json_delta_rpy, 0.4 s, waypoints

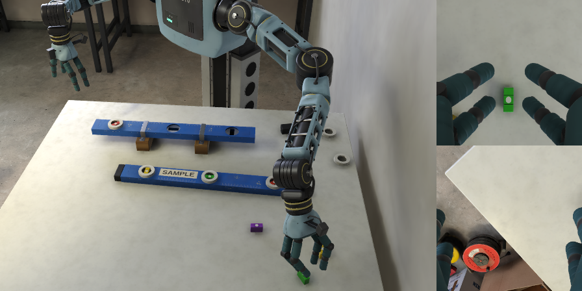R 422 -228 158, 0 0 -100, -6 100 0, 112, tips 19 -66 131, 19 66 131, -19 66 131, -19 -66 131. L 409 749 73, 17 47 -87, 94 -34 1, 27, tips 18 22 131, 19 -21 131, -19 -21 131, -19 21 131. Base. Camera 990 1037 929, -55 -55 -63, -71 71 0

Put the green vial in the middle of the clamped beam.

{"right": {"position": {"x": 0.1, "y": 0.1, "z": 0.0}}, "left": {"position": {"x": -0.4, "y": -0.2, "z": -42.3}, "rotation": {"roll": 0.2, "pitch": 0.5, "yaw": -0.5}, "thumb": {"thumb_x": 0.0, "thumb_y": -0.3, "thumb_z": -0.2}, "index": {"index_x": 0.0, "index_y": -0.3, "index_z": 0.1}, "middle": {"middle_x": 0.0, "middle_y": 0.5, "middle_z": -0.2}, "ring": {"ring_x": 0.0, "ring_y": -0.1, "ring_z": 0.0}}, "base": {"forward": 0.0, "left": 0.1, "turn_left": 0.0}}
